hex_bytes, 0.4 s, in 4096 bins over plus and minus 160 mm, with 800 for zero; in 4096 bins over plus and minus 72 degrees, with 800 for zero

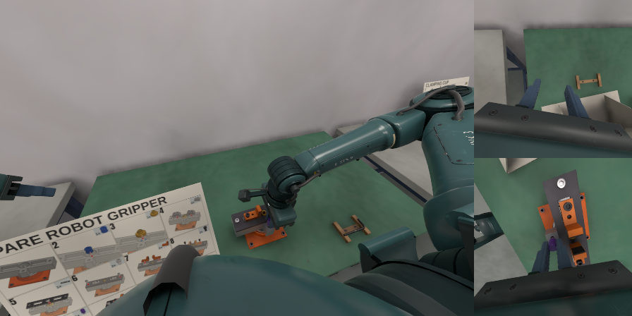R 102 457 218, 0 100 0, -24 0 97, 15. L -488 322 225, 1 87 49, 100 -1 0, 48. Base. Head -17 43. Camera 1426, 0 68 73, 100 0 0

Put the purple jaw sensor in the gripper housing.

800800881800800800FFF800800800800800800914800800800800800
